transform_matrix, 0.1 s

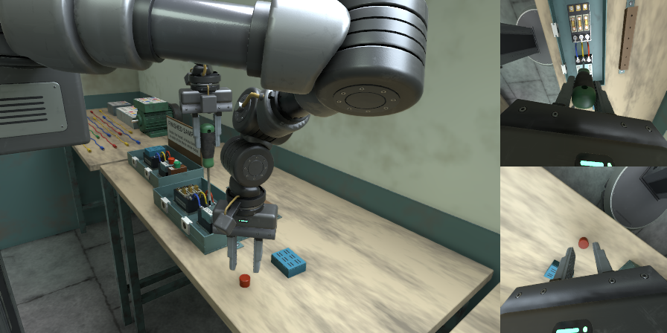R 349 -292 870, 0 0 -100, -76 65 0, 34. L 389 -53 1040, 1 1 -100, 97 -26 1, 34. Camera 73 -736 1272, 50 78 -36, 85 -53 2
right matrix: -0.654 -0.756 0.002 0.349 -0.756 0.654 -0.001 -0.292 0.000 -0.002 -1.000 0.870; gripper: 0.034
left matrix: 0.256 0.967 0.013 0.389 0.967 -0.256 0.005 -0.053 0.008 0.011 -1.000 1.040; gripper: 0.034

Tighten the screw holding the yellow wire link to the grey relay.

right matrix: -0.654 -0.756 0.001 0.350 -0.756 0.654 -0.001 -0.292 0.000 -0.001 -1.000 0.870
left matrix: 0.729 0.684 0.006 0.388 0.684 -0.729 0.002 -0.052 0.005 0.003 -1.000 1.034; gripper: 0.000
